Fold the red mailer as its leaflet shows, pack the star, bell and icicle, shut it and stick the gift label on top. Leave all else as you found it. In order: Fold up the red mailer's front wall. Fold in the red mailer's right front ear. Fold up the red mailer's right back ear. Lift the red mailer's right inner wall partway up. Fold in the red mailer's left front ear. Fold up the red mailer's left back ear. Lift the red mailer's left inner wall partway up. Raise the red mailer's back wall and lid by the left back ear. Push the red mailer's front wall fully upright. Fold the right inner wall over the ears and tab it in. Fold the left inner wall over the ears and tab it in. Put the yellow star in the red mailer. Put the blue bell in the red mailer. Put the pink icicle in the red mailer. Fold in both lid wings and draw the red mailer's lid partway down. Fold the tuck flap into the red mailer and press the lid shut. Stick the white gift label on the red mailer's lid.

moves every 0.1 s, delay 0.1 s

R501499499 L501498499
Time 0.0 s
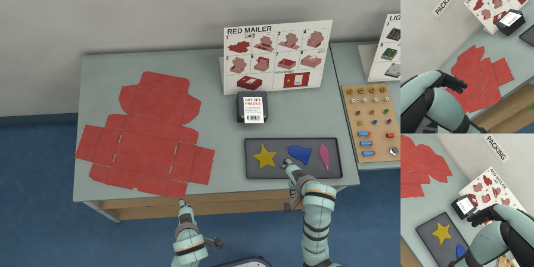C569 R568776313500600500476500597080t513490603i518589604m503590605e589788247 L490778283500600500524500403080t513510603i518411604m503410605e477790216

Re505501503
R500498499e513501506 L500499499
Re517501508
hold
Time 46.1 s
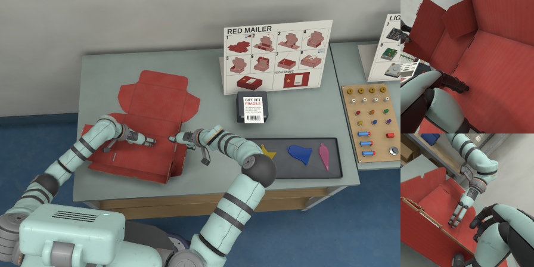C569 R479817357484599506407483532030t513510591i513569592m505537562e537726307 L440844369506598520402502517080t514506602i518418606m503410605e367801312

R467493506
R509498498
R544504492 L499502499
R557512489 L500486500i501508502
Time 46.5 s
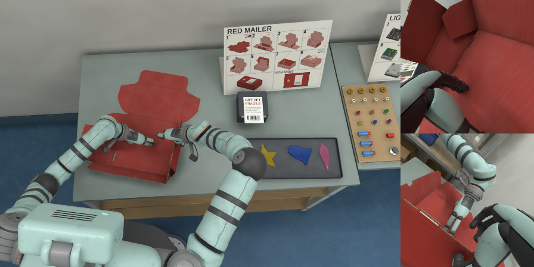C569 R474815358485599506407484532030t513510591i513569592m505537562e531724310 L440844369505598520401502517080t514506603i518417605m503410605e367801312

R555516489t499501500 L500467500500499501500t501500501i501509502
R548512489 L497450498500497500500t498503501i499495499e491489510
R535498490t500501500 L489450490499494497500t497503501i499488498
R516475494t501500500 L473464478498489492500i499488497
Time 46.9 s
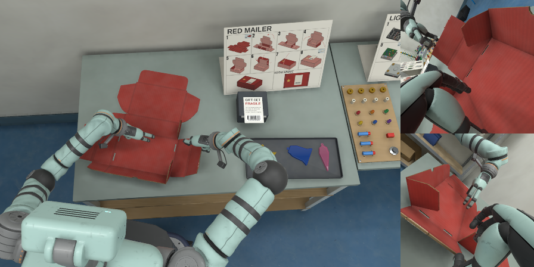C569 R497820354484599506407483532029t512510591i513569592m505537562e544727302 L439829368504598520401502513079t515508603i518421607m503410605e364799315

R496462500501499498500 L459481469496484487500t498502500i500492498
R477468506503498495500t500499500 L452493464495481485500e455518442
R464484512505497492500 L451499462495481485500i500499500e461517431
R457503515506496490500 L452500463495481485500e467511425
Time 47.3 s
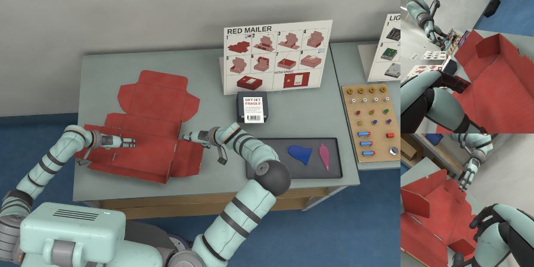C569 R494808356489599509405487529030t513510591i513569592m505537562e544717299 L423821354518597518403521488080t513511603i518410604m503410605e346803299

R455516516507496490500 L453501464495481485500e473504422
R456520515507496490500 L455501464495481486500e481499421
R464517511506497492500 L463500469496485489500e489495434
R481508505504499496500 L480500483498492494500e496496466
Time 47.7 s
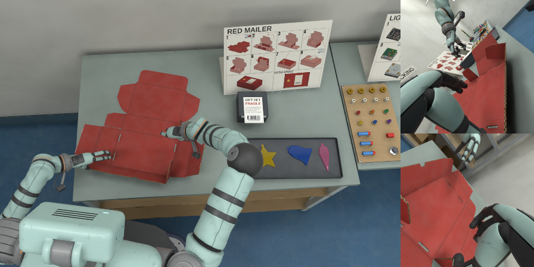C569 R473815363504598519403500522030t513510591i513569592m505537562e524718312 L402821338535592519418540459080t513510603i518411604m503410605e334804259

R496502501
hold
hold
hold
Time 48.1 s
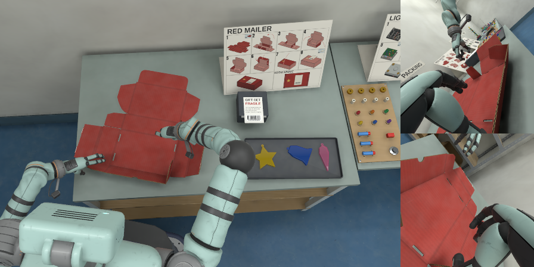C569 R472816364505598520402500522030t513510591i513569592m505537562e523719313 L400822337536591519420541457080t513511603i518411604m503410605e333804256

hold
R500498497 L499499498
L500500498
hold
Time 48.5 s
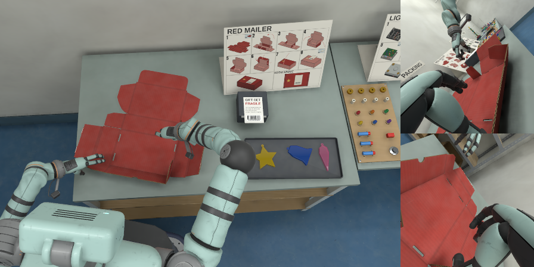C569 R472816364505598520402500522030t513510591i513569592m505537562e523718313 L400822337536591519420541457080t513511603i518411604m503410605e333804256

hold
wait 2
Rt501498505i500504506m500500507
Rt502492511i501511512m499506524
Rt500485513i503517512m498529539
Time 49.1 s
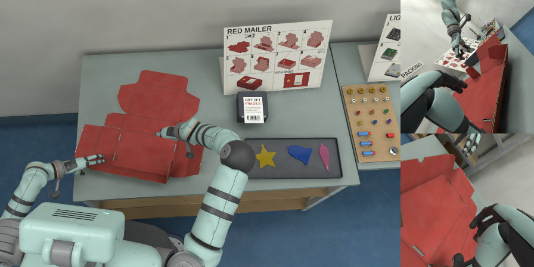C569 R472816364505598520402500522032t513509593i513571595m505536566e523718313 L400822337536591519420541457080t513511603i518411604m503410605e333804256

Rt499483507i504514506m498548534
Rt499488502i504506502m499541520
Rt499494499i502503500m501529504
Rm501514500
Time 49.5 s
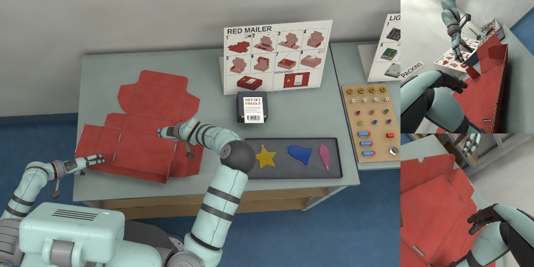C569 R472816364505598520402500522077t513492604i517587604m503576606e523718313 L400822337536591519420541457080t513511603i518411604m503410605e333804256

Rt500499500
hold
hold
Li499500500m500509501
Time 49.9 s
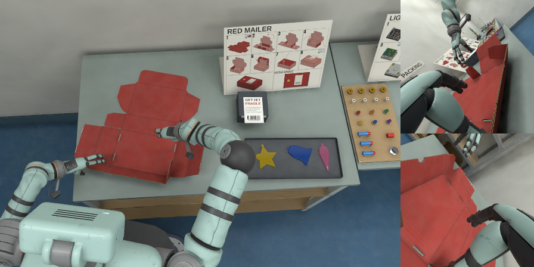C569 R472816364505598520402500522080t513489603i517588605m504590606e523718313 L400822337536591519420541457080t513511603i518411604m503410605e333804256

Li497500500m500531492
Li496500500m501547474
Li496500500m502542462
Lm502523469
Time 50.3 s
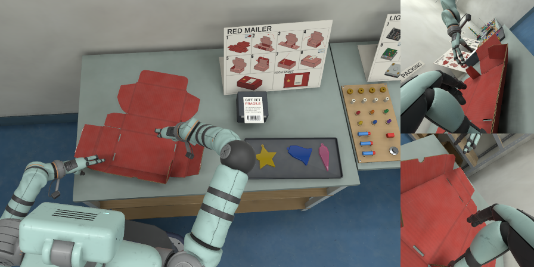C569 R472816364505598520402500522080t513489603i517588605m504590606e523718313 L400822337536591519420541457067t513510603i515411604m504450591e333804256

Lm501507483
Lm500502494
Lm500501495
Lm500500496
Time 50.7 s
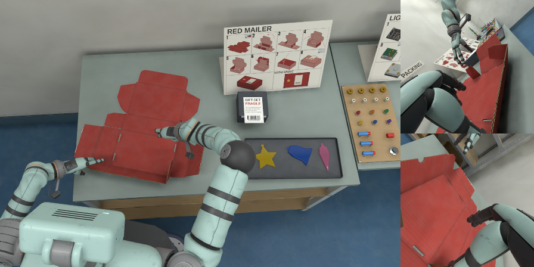C569 R472816364505598520402500522080t513489603i517588605m504590606e523718313 L400822337536591519420541457060t513511603i513412604m505464565e333804256

hold
hold
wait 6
R477505503 Lt500491500i499506501
R454511507 Lt500488496i499511495
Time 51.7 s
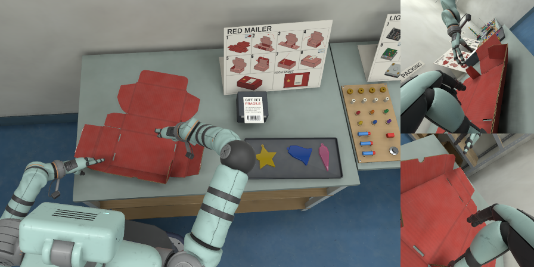C569 R471816364505598520403500522080t513489603i517588605m504590606e523718313 L400822337536591519420541457060t513510603i513413604m505463563e333804256

R444515509 Lt500485490i500512491
R446521509501500501500 L499502499t500487487i500509488
R462535506 L499517499t500495493i500505490
R481547502 L501533500501500500500t500496495i500503494
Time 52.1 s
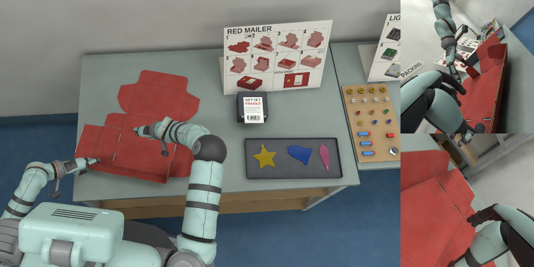C569 R448825368504598520402500522080t513489603i517588605m504590606e506726320 L400824337536591519420541457034t513493594i513428596m505463563e334804256

R493545499 L502537500t500497499i501503499e516509491
R499536499 L501531499t500490498i501509499m500500498e515508493
R500524499 L500517498t500498500i500503500m500500499e508504497
R500513498 L500505499t500494499i501507497m500500498e502501500
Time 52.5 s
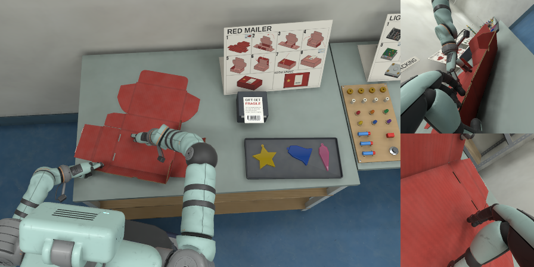C569 R445844369504598520402499522080t513489603i517588605m504590606e500745321 L400839337536591520420541457025t513487591i513435593m505463562e339807252

R501507498 Lt500504499i500496499m500500501
hold
Ri501502499 Lm500500502
Ri502502499
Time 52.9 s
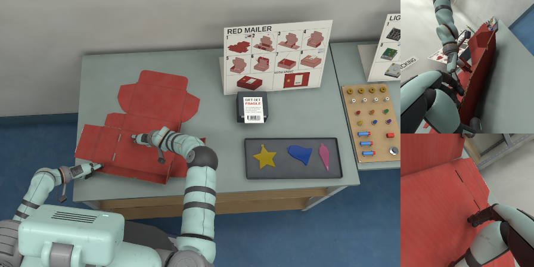C569 R445845368503598521403498522080t512489603i517588605m503590605e501749320 L400839337536591520420541457029t513489591i513432591m505463562e340807252

Ri502503499
Rt502502501
L500498501
Ri502503499 L501498502m500500499
Rm501500501
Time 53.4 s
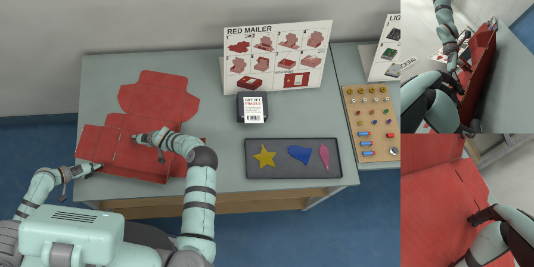C569 R445844368503598522403498522080t512489603i517589604m503590605e501749320 L400839337536591520420541457029t513490591i513432591m505463563e340808253

Rt502502501i502503499
hold
Rt503503501
L500499504500500499500
L501500511500502498500
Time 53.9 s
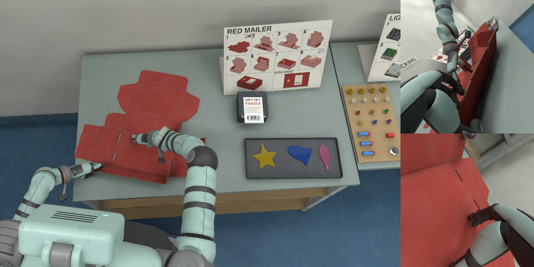C569 R445844369503598522403498522080t512488603i519591604m503590605e501749320 L400839338537591520420542457029t513490591i513432591m505463562e340808254

Ri500499500 L503496517500507499500
L505487521498513503500
Rt503504501 L509481521498517506500
Ri499499500 L516480518498519507500
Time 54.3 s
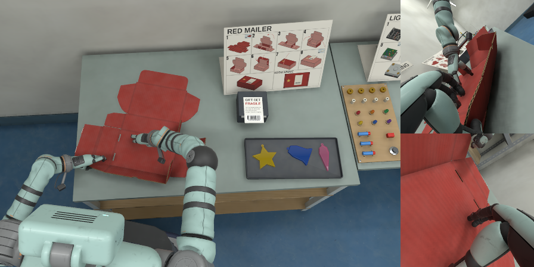C569 R445844369503598522403498522080t512488603i519591603m503590605e501749320 L402836345537592513414539469029t513490591i513432591m505463562e337807265

Rt503505502i499499501 L522481514498519507500
L527484509499519508500
Ri500498501 L531489503500519506500e514494542
Rt503505502 L533493496500519502500e519498533
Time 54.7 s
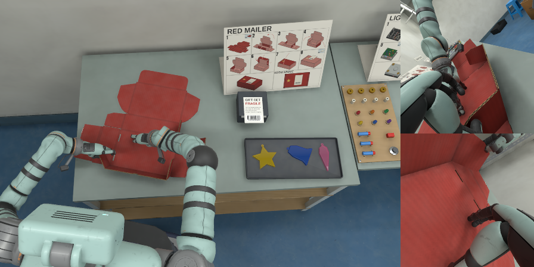C569 R445844369503598522402498522080t513488603i518590604m503589605e501749320 L412829350529596502404529495030t513490591i513432591m505463562e336801289

Rm501500502 L532497489500519500500t499500500e519500525
Rt503505502 L529501483500518500500e518501517
Rt503505502 L524506479500517500500e516503510
Ri499498501 L519509478500515500500
